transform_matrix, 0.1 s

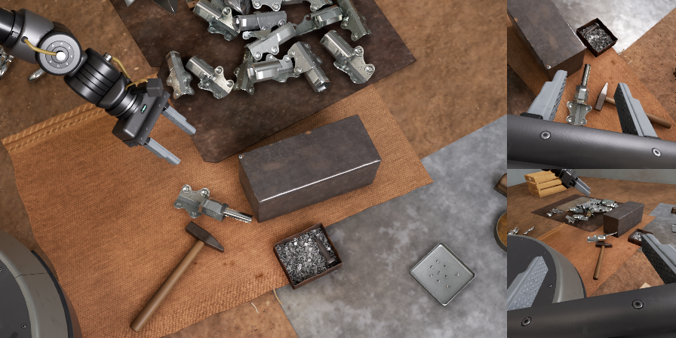R 301 -68 372, 9 98 -19, 99 -7 15, 110. L 337 498 285, 74 -8 -67, -11 -99 0, 56. Camera 642 -71 1609, -11 39 -91, 96 29 1
right matrix: -0.134 0.987 0.094 0.301 0.201 -0.066 0.977 -0.068 0.971 0.150 -0.189 0.372; gripper: 0.110
left matrix: 0.665 -0.114 0.738 0.337 -0.079 -0.993 -0.082 0.498 0.742 -0.004 -0.670 0.285; gripper: 0.056

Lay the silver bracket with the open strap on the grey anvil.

right matrix: -0.134 0.987 0.094 0.301 0.200 -0.066 0.977 -0.068 0.971 0.149 -0.189 0.373
left matrix: 0.665 -0.113 0.738 0.337 -0.078 -0.994 -0.082 0.498 0.743 -0.003 -0.669 0.284
